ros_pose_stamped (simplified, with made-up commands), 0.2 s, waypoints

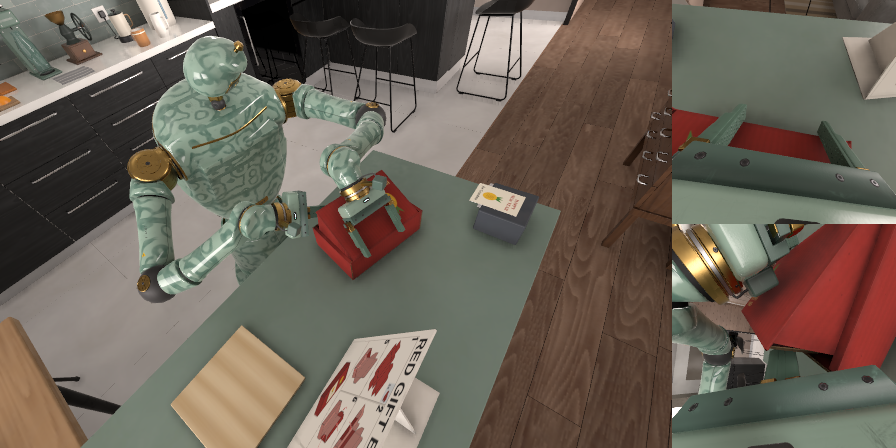R 553 30 98, 29 89 -36, 40 -46 -79, 0. L 716 53 85, 67 -7 -74, -11 -99 -1, 100. Base. Camera 1008 -285 674, -53 38 -76, 69 72 -12
right_pose: {position: {x: 0.5534, y: 0.0305, z: 0.0980}, orientation: {x: -0.819, y: -0.096, z: -0.239, w: 0.512}}
right_gripper: {position: 0.0000}
left_pose: {position: {x: 0.7159, y: 0.0528, z: 0.0855}, orientation: {x: 0.932, y: -0.051, z: 0.359, w: 0.017}}
left_gripper: {position: 0.1002}
base: {forward: 0.0000, left: 0.0000, turn_left: 0.000}

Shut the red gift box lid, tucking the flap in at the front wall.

right_pose: {position: {x: 0.5521, y: 0.0305, z: 0.0974}, orientation: {x: -0.819, y: -0.095, z: -0.241, w: 0.512}}
right_gripper: {position: 0.0019}
left_pose: {position: {x: 0.7147, y: 0.0529, z: 0.0839}, orientation: {x: 0.914, y: -0.050, z: 0.403, w: 0.020}}
base: {forward: -0.0002, left: 0.0000, turn_left: 0.000}
